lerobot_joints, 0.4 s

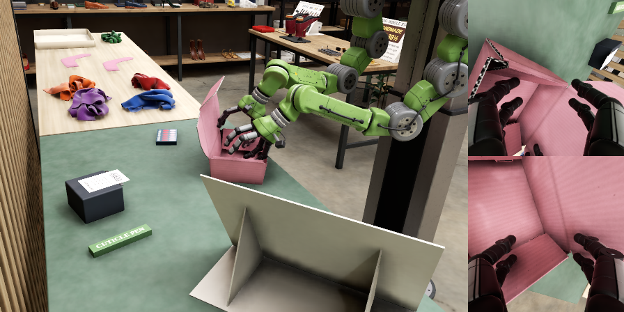R joints -6 -27 61 72 130 98 -156, 540 -234 83, 43 -29 -85, 53 -68 50, 92, tips 18 -56 147, 18 53 147, -18 55 147, -18 -60 146. L joints -28 4 20 84 156 75 7, 605 -72 88, 63 -29 -72, 76 10 64, 82, tips 18 48 147, 18 -50 147, -18 -48 146, -18 48 146. Torso joints 731. Base. Camera 1178 936 637, -43 -79 -43, -88 47 4
{"right_j1.pos": -6.0, "right_j2.pos": -26.6, "right_j3.pos": 61.2, "right_j4.pos": 71.5, "right_j5.pos": 130.2, "right_j6.pos": 98.1, "right_j7.pos": -155.7, "right_grip.pos": 73, "right_thumb_x.pos": 18.2, "right_thumb_y.pos": -55.8, "right_thumb_z.pos": 146.8, "right_index_x.pos": 18.4, "right_index_y.pos": 52.7, "right_index_z.pos": 146.7, "right_middle_x.pos": -18.4, "right_middle_y.pos": 55.2, "right_middle_z.pos": 147.2, "right_ring_x.pos": -18.4, "right_ring_y.pos": -59.7, "right_ring_z.pos": 146.3, "left_j1.pos": -28.3, "left_j2.pos": 3.6, "left_j3.pos": 20.3, "left_j4.pos": 83.8, "left_j5.pos": 156.3, "left_j6.pos": 74.7, "left_j7.pos": 7.1, "left_grip.pos": 65, "left_thumb_x.pos": 18.3, "left_thumb_y.pos": 48.1, "left_thumb_z.pos": 146.5, "left_index_x.pos": 18.4, "left_index_y.pos": -50.0, "left_index_z.pos": 146.7, "left_middle_x.pos": -18.4, "left_middle_y.pos": -48.0, "left_middle_z.pos": 146.4, "left_ring_x.pos": -18.4, "left_ring_y.pos": 48.2, "left_ring_z.pos": 146.3, "t1.pos": 730.8, "forward.pos": 0.0, "left.pos": 0.0, "turn_left.pos": 0.0}

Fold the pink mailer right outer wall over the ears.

{"right_j1.pos": -2.2, "right_j2.pos": -21.8, "right_j3.pos": 61.0, "right_j4.pos": 66.2, "right_j5.pos": 136.0, "right_j6.pos": 97.1, "right_j7.pos": -167.5, "right_grip.pos": 92, "right_thumb_x.pos": 18.2, "right_thumb_y.pos": -62.8, "right_thumb_z.pos": 146.7, "right_index_x.pos": 18.4, "right_index_y.pos": 69.8, "right_index_z.pos": 145.5, "right_middle_x.pos": -18.4, "right_middle_y.pos": 62.9, "right_middle_z.pos": 147.1, "right_ring_x.pos": -18.4, "right_ring_y.pos": -70.0, "right_ring_z.pos": 145.4, "left_j1.pos": -31.9, "left_j2.pos": 0.5, "left_j3.pos": 18.3, "left_j4.pos": 86.3, "left_j5.pos": 147.1, "left_j6.pos": 67.2, "left_j7.pos": 22.8, "left_grip.pos": 64, "left_thumb_x.pos": 18.3, "left_thumb_y.pos": 48.6, "left_thumb_z.pos": 146.5, "left_index_x.pos": 18.4, "left_index_y.pos": -49.0, "left_index_z.pos": 146.8, "left_middle_x.pos": -18.4, "left_middle_y.pos": -48.3, "left_middle_z.pos": 146.4, "left_ring_x.pos": -18.4, "left_ring_y.pos": 48.5, "left_ring_z.pos": 146.3, "t1.pos": 730.6, "forward.pos": 0.1, "left.pos": 0.0, "turn_left.pos": 0.0}
